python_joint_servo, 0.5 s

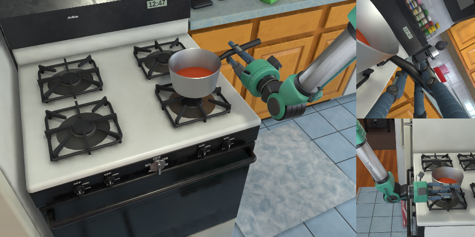R joints -15 -9 78 87 16 -67 74, 773 126 1070, 100 1 0, 0 18 98, 31. Torso joints 146. Camera -29 645 1644, 67 -27 -69, -37 -93 1
arm.servo_j([-0.263, -0.150, 1.370, 1.526, 0.273, -1.178, 1.288])
arm.gripper.move(0.031)
torso.move(0.146)

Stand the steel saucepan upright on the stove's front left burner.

arm.servo_j([-0.327, -0.135, 1.361, 1.507, 0.347, -1.179, 1.287])
arm.gripper.move(0.022)
